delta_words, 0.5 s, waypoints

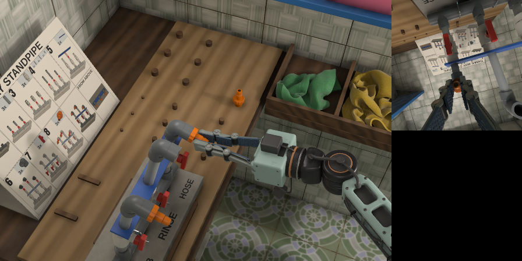R 18 895 691, -90 16 39, -40 -1 -92, 15. Base. Camera 1156, 0 78 63, 100 0 0

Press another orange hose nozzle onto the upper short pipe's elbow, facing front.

R right 0 tipaway 0 open 30 B500500500
